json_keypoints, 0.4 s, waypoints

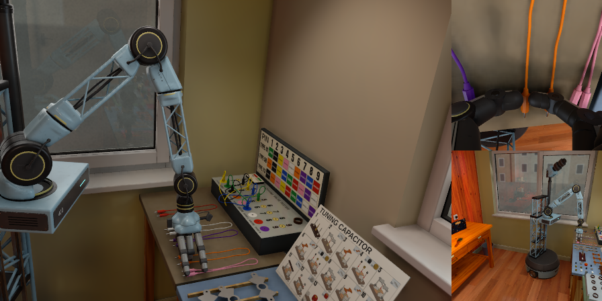R 551 74 765, 6 -16 -99, 35 -92 17, 6, tips 0 -17 156, 30 120 160, 0 12 160, -30 119 162. Base. Camera 609 -1118 1631, 4 93 -35, 100 -2 8
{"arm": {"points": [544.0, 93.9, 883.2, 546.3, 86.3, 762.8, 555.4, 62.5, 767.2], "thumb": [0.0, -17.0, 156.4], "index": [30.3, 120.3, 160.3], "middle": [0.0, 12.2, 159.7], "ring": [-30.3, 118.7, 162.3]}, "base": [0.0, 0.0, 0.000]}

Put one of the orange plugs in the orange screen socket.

{"arm": {"points": [544.4, 92.2, 897.6, 547.7, 82.7, 777.7, 554.9, 64.3, 781.0], "thumb": [0.0, -15.8, 156.1], "index": [30.3, 116.0, 164.2], "middle": [0.0, 6.8, 157.5], "ring": [-30.3, 119.7, 161.3]}, "base": [0.0, 0.0, 0.001]}
